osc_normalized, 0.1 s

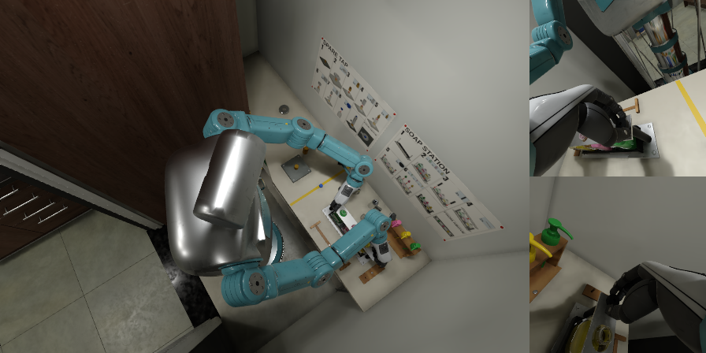R 543 -223 987, 1 -4 -100, 16 -99 4, 18, tips 15 31 124, 23 63 125, 6 63 125. L 443 21 987, -3 -3 -100, 65 76 -4, 17, tips 16 -31 124, 24 -63 125, 6 -63 125. Base. Camera 102 -235 2169, 4 34 -94, 98 -18 -2

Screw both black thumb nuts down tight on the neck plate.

[0.000, 0.000, 0.000, 0.000, 0.000, 0.000, 0.95, 0.000, 0.006, -0.006, 0.000, 0.000, 0.000, 0.000, 0.000, 0.000, 0.000, 0.000, 0.000, 0.000, 0.000, 0.000, 0.97, 0.000, 0.000, 0.000, 0.000, 0.000, 0.000, 0.000, 0.000, 0.000, 0.000, 0.000, 0.000]
